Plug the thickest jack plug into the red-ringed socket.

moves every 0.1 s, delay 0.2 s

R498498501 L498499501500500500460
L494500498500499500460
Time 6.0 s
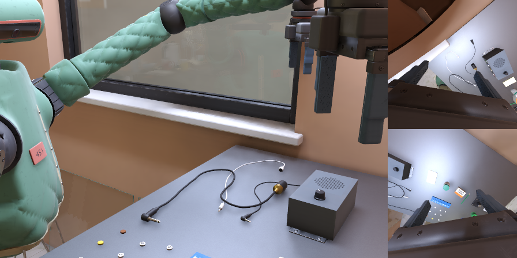C518 R544534356500600500508500400110e422493320 L575544521500600500508500400110e479508603

L488503493499496500460
L477509484499493499460
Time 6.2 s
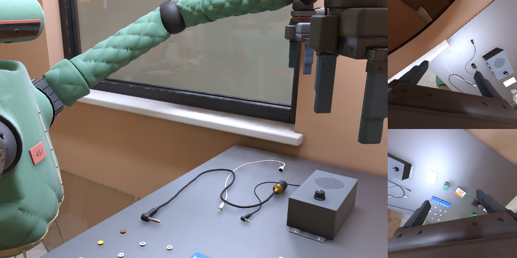C518 R543534356500600500508500400110e422493320 L575544521500600500508500400101e479508603

L466514475499490499460e498499502
L457518469499489499500e497497501
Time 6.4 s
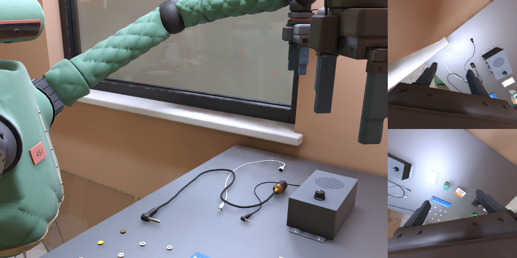C518 R543534356500600500508500400110e422493320 L572545519500600499512499401059e478508603

L453519466499488499500e498497500
L453520466498488500500e500498498
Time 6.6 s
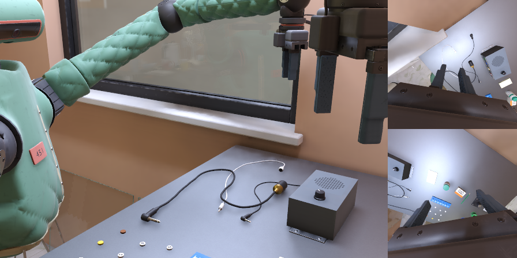C518 R543534356500600500508500400110e422493320 L564549512501600499520499402030e477507605

L453520466498488500500e501497495
L452521465498488500500e502496492
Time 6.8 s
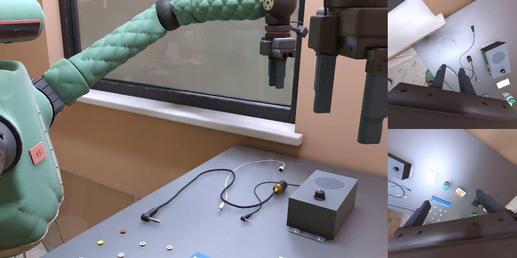C518 R543534356500600500508500400110e422494320 L554554505502600499529498404030e475506606

L452521465498488500500e504495488
L452521465498488500500e505494486
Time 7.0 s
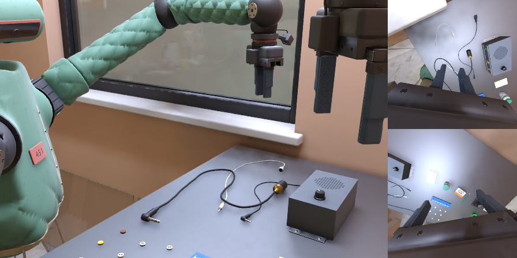C518 R543534356500600500508500400110e422493320 L544559497503600498537497407030e474504606

L453520466499489499500e505493483
L454520466499489499500e506492479
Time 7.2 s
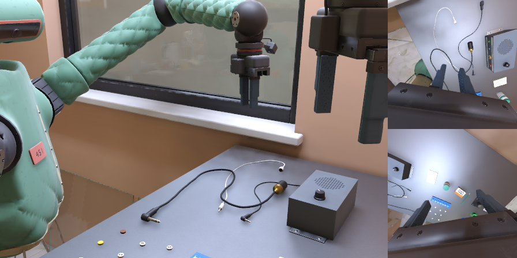C518 R543534356500600500508500400110e422493320 L533564489503600497546496411030e474502605

L453521465498488500500e506491476
L452520465498488500500e507490473
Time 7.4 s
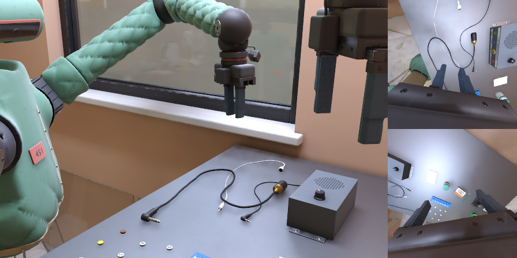C518 R543534356500600500508500400110e422493320 L524568482505600497553495415030e474499602

L452520465498489500500e507489469
L452520465498489499500
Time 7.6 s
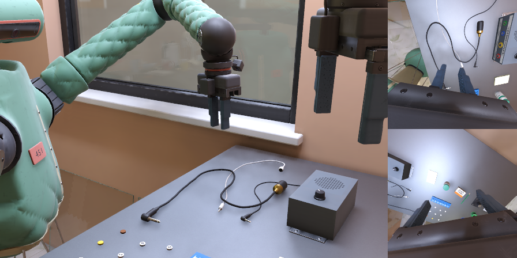C518 R543534356500600500508500400110e422493320 L514573474505600496560494421030e474497597

L454520466498488499500
L453522466498488500500
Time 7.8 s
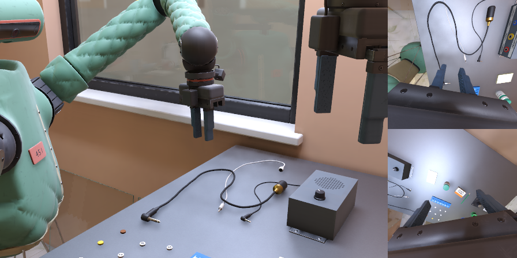C518 R543534356500600500508500400110e422493320 L504578467506600496567493426030e474493591

L455524467498489500500e505489455
L460528471499489499500
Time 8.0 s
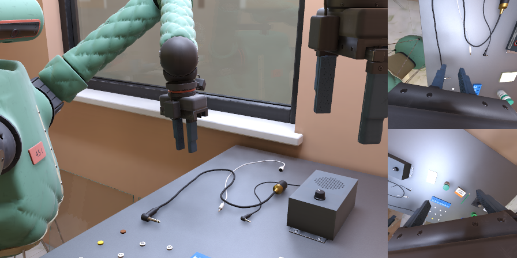C518 R543534356500600500508500400110e422493320 L493583459507600495573491433030e475490583

L467530477499489499500
L476529484498491500500
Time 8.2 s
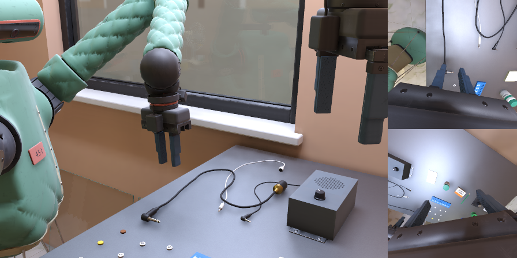C518 R543534356500600500508500400110e422493321 L486587453507600495577491437030e475486574

L485524490498495500500
L492516496499498500500
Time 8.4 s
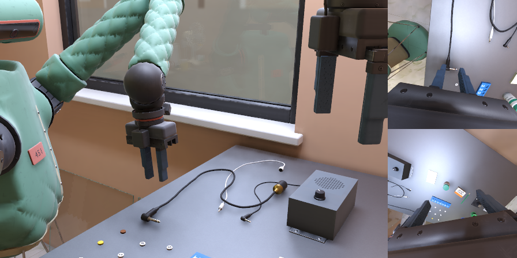C518 R543534356500600500508500400110e422493321 L477596447509599495583490446030e475484564

R499498502 L496509499
L497503500
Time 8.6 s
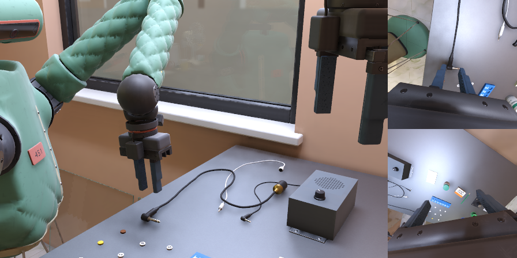C518 R543534356500600500508500400110e422493321 L475601445509599495585489448030e476484559

L498500500
hold
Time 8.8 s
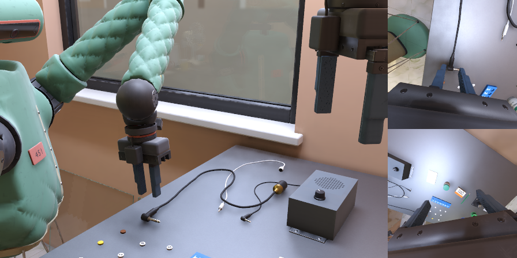C518 R544534356500600500508500400110e422493321 L475602445509599494585489448030e477485558

hold
hold
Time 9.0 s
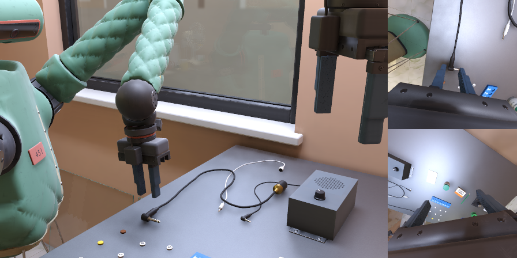C518 R543534356500600500508500400110e422493321 L475603445509599494585489448030e477485557

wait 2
L498498502
L498497502
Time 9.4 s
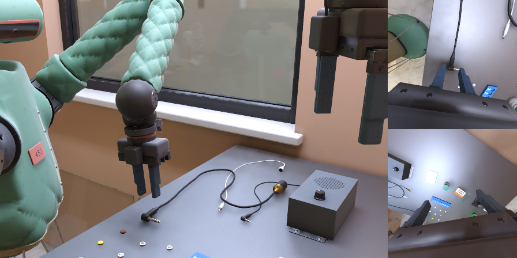C518 R543534356500600500508500400110e422493321 L475603445509599494585489448030e477485557

hold
hold
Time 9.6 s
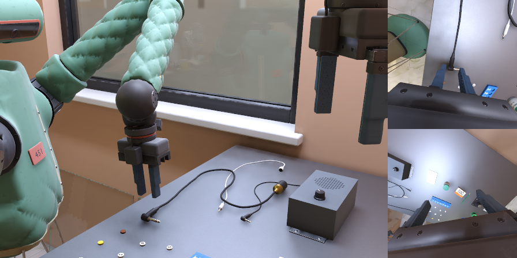C518 R544534356500600500508500400110e422493321 L474602445509599494585489448030e477485557

L499500501
L499503501
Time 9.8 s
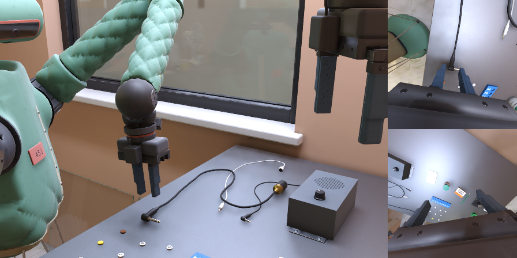C518 R543534356500600500508500400110e422493321 L474602445509599494585489448030e477484558

L499507501e505504492
L500512501500499500500
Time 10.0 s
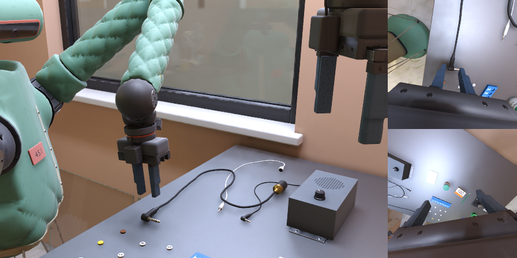C518 R544534356500600500508500400110e422493321 L474602445509599494585489448030e477485558

L501516501
L500517501500499500500
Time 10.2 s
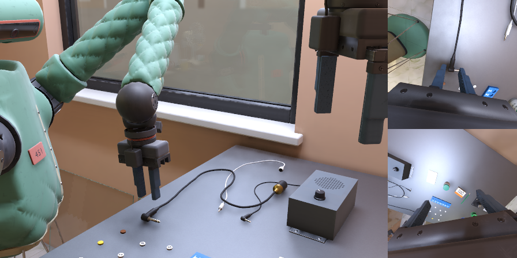C518 R544534356500600500508500400110e422493321 L475605445509599494585489448030e477485557

L500515501
L499512501
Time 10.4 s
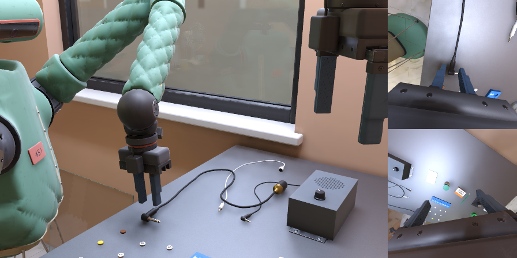C518 R543534356500600500508500400110e422493321 L475609445509599495585490449030e478486555

L498510501
L499505501
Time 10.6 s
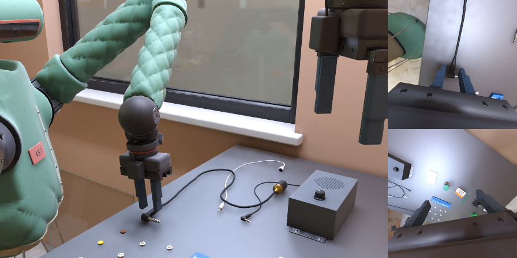C518 R544534356500600500508500400110e422493321 L475612445509599495586490450030e480487553

L499502501
L499500501500499500500
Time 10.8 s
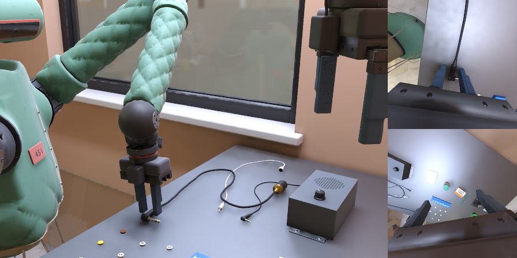C518 R544534356500600500508500400110e422493321 L475614445509599495586490450030e480488552

hold
hold
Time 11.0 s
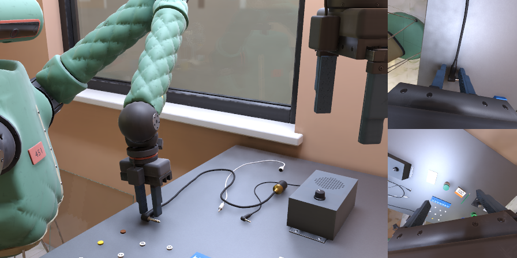C518 R543534356500600500508500400110e422493321 L475615445509599495586490450030e481488552

L499498501500500500470
hold
hold
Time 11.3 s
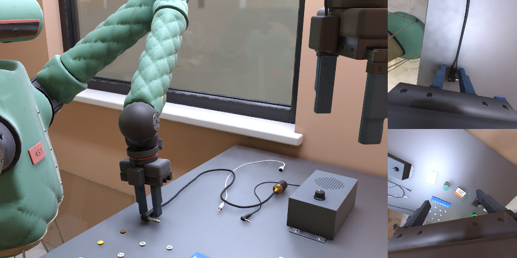C518 R544534356500600500508500400110e422493321 L475615445509599495586490450030e481488551

hold
hold
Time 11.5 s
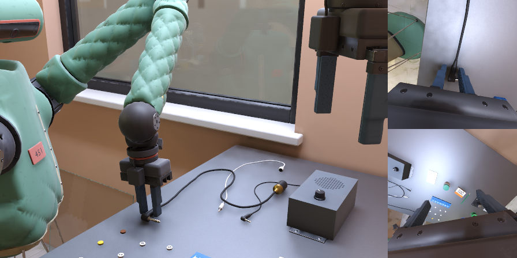C518 R544534356500600500508500400110e422493321 L475615445509600495586490450017e481488552

hold
L500494501
L502487501
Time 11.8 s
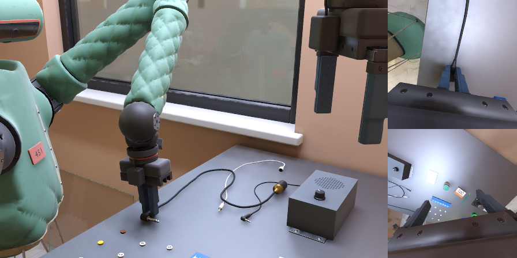C518 R544534356500600500508500400110e422493321 L475615445509600495586490450012e481488552

L505476501500501499500e496497509
L509467503e494495514
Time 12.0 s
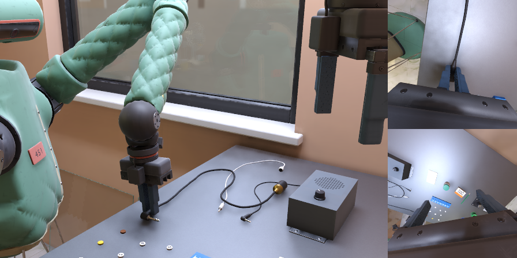C518 R544534356500600500508500400110e422493321 L475613445509600495586490450012e481488552

L517461506500501500500e496498522
L526461510500501500500e499503526
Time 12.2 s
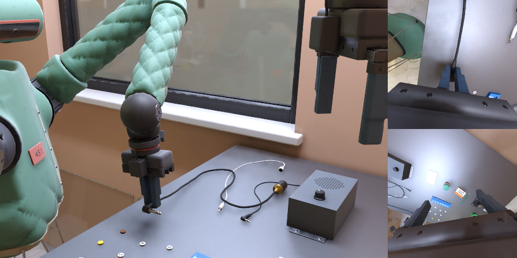C518 R544534356500600500508500400110e422493321 L477608445509599495586489449012e479487554

L535473514500502500500e503510525
L542484517e507515522
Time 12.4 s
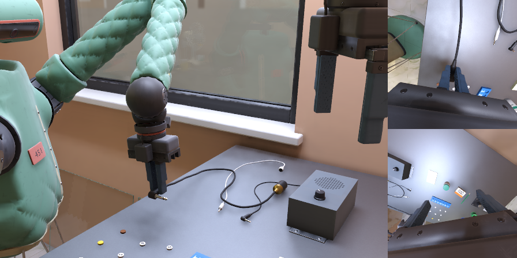C518 R543534356500600500508500400110e422493321 L481599447509599495585490449012e477485560

L545492519500501500500e510518520
L546496520500501500500e511519518
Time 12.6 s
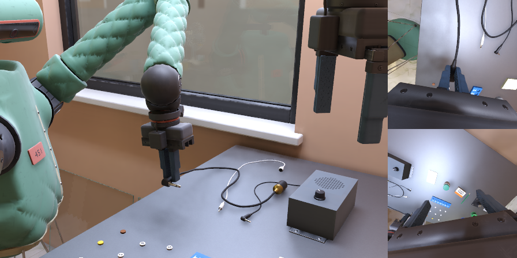C518 R543534356500600500508500400110e422493321 L490595450509599495585490448012e477486566

L545499520500502499500e511519515
L545499520500502499500e510519512
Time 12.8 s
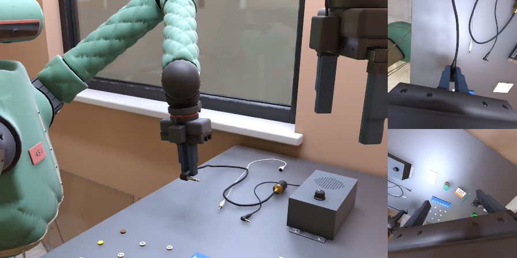C518 R544534356500600500508500400110e422493321 L500593454508600494584490447012e478489572

L546502518
L546505514500501499500
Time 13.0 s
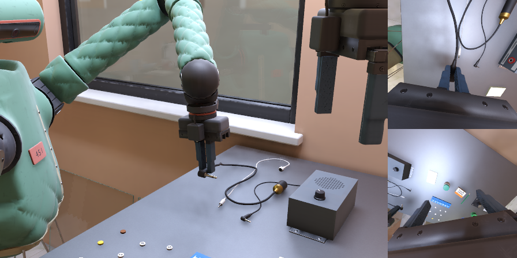C518 R544534356500600500508500400110e422493321 L510593458508599494583490446012e480493576

L544512505500502499500
L540519496e521524483
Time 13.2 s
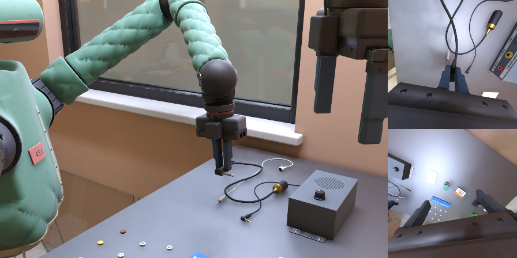C518 R543534356500600500508500400110e422493321 L521594461508599494583490445012e481496579

L532521489500502499500e520522476
L524518486e518521476
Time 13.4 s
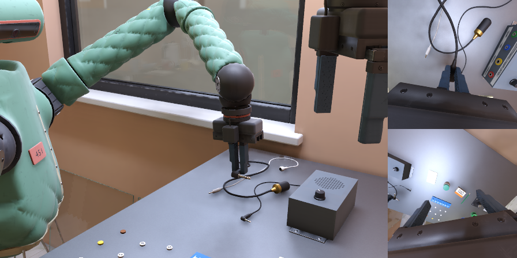C518 R544534356500600500508500400110e422493321 L530598462508599494582490444012e484501579

L519512486500501499500e516519478
L516507488e514516480
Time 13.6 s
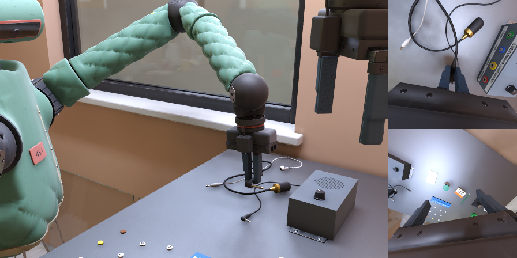C518 R544534356500600500508500400110e422493321 L537603459508600494581490443012e488505575

L512503491e511513483
L509501494e508511487
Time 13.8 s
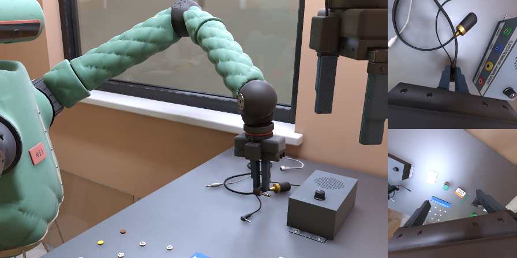C518 R544534356500600500508500400110e422493321 L541605456508599494581490442012e491508571

L505499497
L502499498
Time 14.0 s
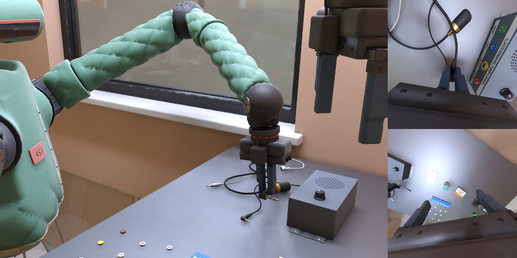C518 R543534356500600500508500400110e422493321 L544606454509599494581490442012e492510568

hold
hold
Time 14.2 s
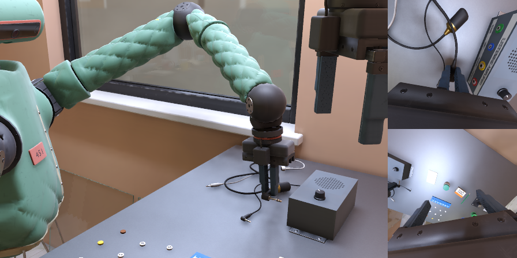C518 R544534356500600500508500400110e422493321 L545606453509599494581490442012e493510567

hold
hold
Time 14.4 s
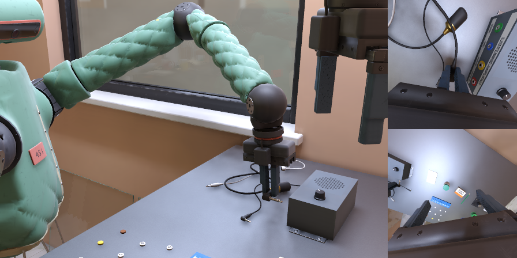C518 R543534356500600500508500400110e422493321 L545606453509599494581490442012e493511567

L500498500
L502498499
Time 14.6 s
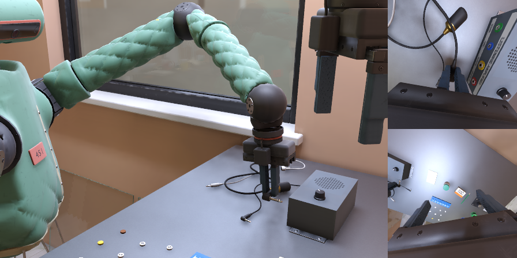C518 R543534356500600500508500400110e422493321 L545606453509599494581490442012e493511567

L503498498
L503498498
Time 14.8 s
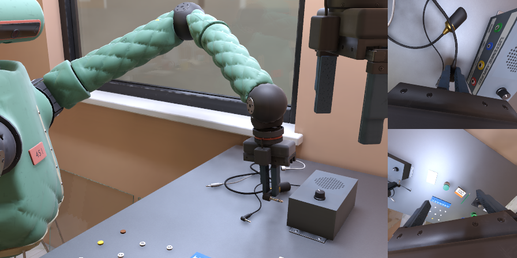C518 R544534356500600500508500400110e422493321 L546606453509599494581490442012e493511567

L503497498
L504497498500499500500
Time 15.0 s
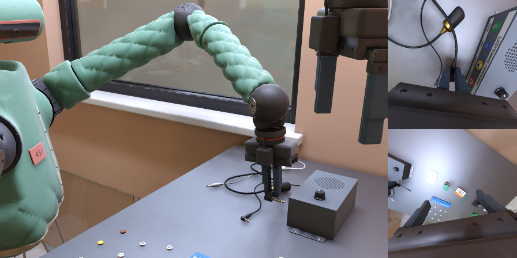C518 R544534356500600500508500400110e422493321 L547606452509599494581490442012e493511566

L504498498
L504499498500500500500
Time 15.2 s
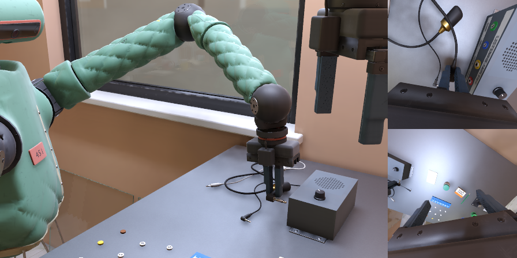C518 R544534356500600500508500400110e422493321 L548606451509599494581490443012e494511565

L503498498
L503498497
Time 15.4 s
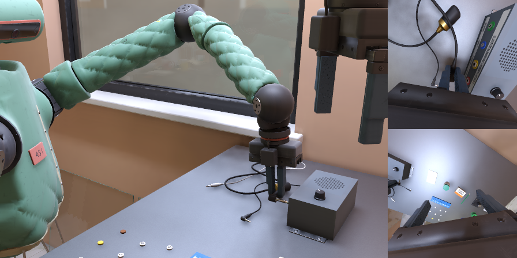C518 R544534356500600500508500400110e422493321 L549606451508599494582490443012e494512565

L503498497
L504499498
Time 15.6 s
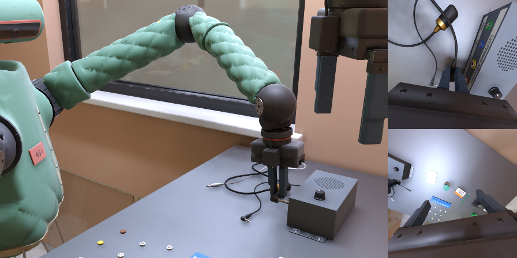C518 R544534356500600500508500400110e422493321 L550606450508599494582490443012e494512564

L504498497
L503498497
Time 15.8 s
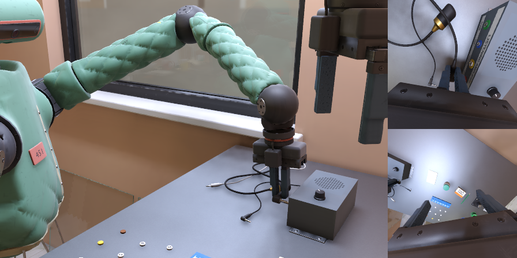C518 R544534356500600500508500400110e422493321 L551606449508600495582490443012e495513563

L503498497
L504498497
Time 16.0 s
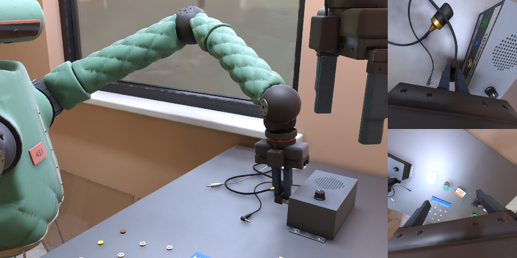C518 R544534356500600500508500400110e422493321 L552606448508600495582490443012e495513562

hold
hold
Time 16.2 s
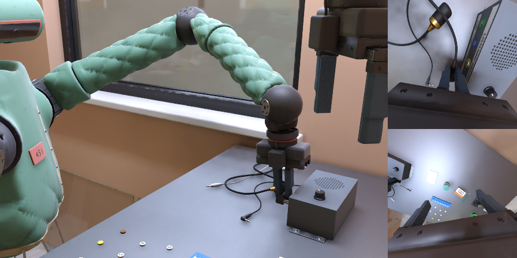C518 R543534356500600500508500400110e422493321 L552606448508600495581490443012e495514561

L501498499
hold
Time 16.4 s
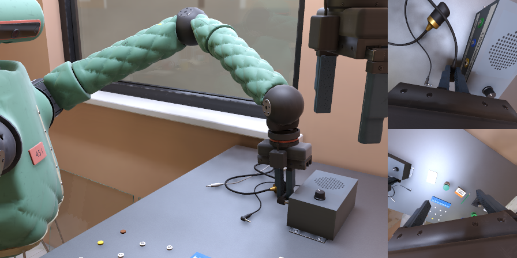C518 R543534356500600500508500400110e422493321 L553606448508600495581490443012e496514561

hold
L499498501
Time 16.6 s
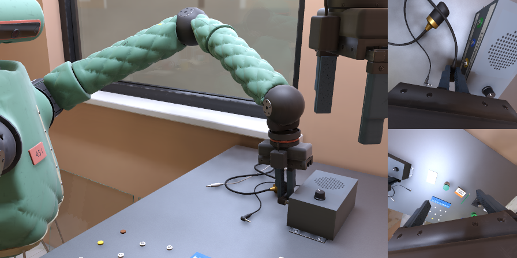C518 R544534356500600500508500400110e422493321 L553606447508600495581490443012e496514560

hold
L499498501500500500500
